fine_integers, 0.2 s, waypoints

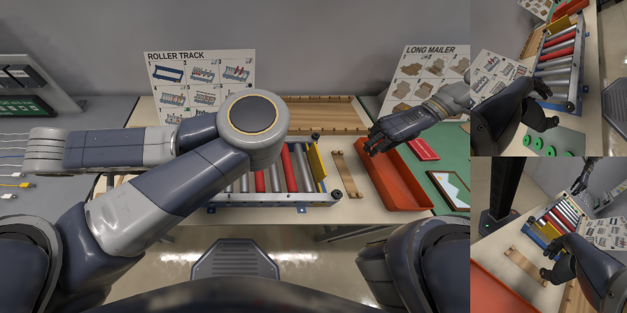R 396 -434 152, 0 0 -100, -18 98 0, 26, tips 15 26 125, 24 67 125, 6 68 125, -10 41 66, -21 40 59. L 304 170 140, 0 0 -100, -59 81 0, 46, tips 15 -16 124, 24 -77 125, 7 -77 125, -10 -42 59, -22 -40 54. Base. Head 0 56. Camera 103 -3 555, 56 0 -83, 0 -100 0
39561,-43376,15167,-2804,31289,24,2609,1526,2613,12451,2383,6685,12525,613,6760,12526,-985,4053,6576,-2109,3953,5916,30392,17045,13977,9751,-29838,27,4575,1477,-1629,12423,2379,-7671,12518,668,-7737,12534,-981,-4156,5941,-2179,-3988,5429,0,0,0,7,9784

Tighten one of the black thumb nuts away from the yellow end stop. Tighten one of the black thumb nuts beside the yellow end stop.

39655,-43300,15172,-2808,31295,8,2606,1537,2609,12453,2381,6689,12523,610,6764,12523,-988,4053,6589,-2143,3968,5759,33391,18047,15477,10080,-29738,-18,4828,1484,-1463,12419,2375,-7821,12511,664,-7884,12527,-985,-4054,6352,-2164,-3988,5579,-20,-61,1,21,9781
